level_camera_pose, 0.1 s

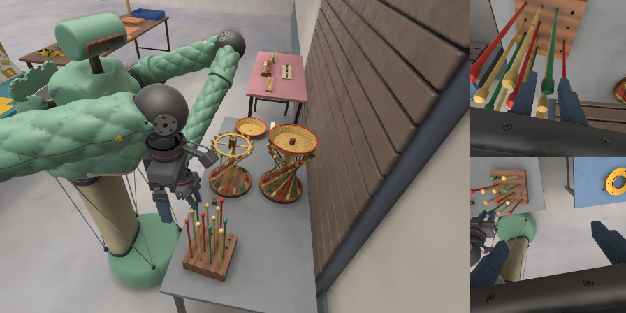R -109 422 348, 0 100 0, -8 0 -100, 110. L -110 791 614, 31 94 -11, 34 0 94, 29. Base. Camera 1868, 4 66 75, 100 -5 0
R473605337500600500492500400110 L473698403531594489534500594029 B500500500

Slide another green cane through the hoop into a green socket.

R472605337500600500492500400110 L472698403532594488534500594029
